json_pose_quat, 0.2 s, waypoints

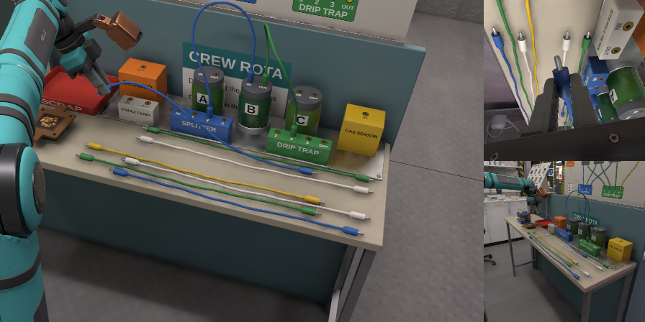R 736 364 168, 23 -43 -87, 89 46 1, 14. Camera -41 -331 860, 69 29 -67, 45 -89 7
{"arm": {"position": [0.736, 0.364, 0.168], "rotation": [0.215, 0.503, 0.827, -0.128], "gripper": 0.014}}

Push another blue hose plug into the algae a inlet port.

{"arm": {"position": [0.741, 0.357, 0.208], "rotation": [0.342, 0.429, 0.817, -0.180], "gripper": 0.000}}
